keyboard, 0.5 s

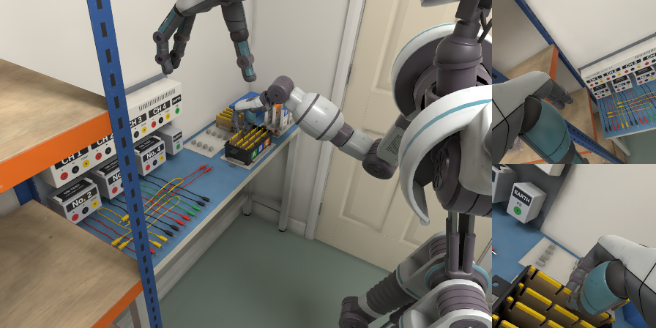R 14 756 1302, -12 99 7, -86 -13 49, 1, tips 21 47 154, 30 69 154, 5 69 154. L -54 234 617, 0 100 0, 96 0 -28, 119, tips 21 14 152, 30 -130 154, 6 -130 154. Base. Camera 1651, 2 58 81, 100 -4 0

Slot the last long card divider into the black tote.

R> z7 thumb 0 -4 0 index 0 4 0 middle 0 4 0
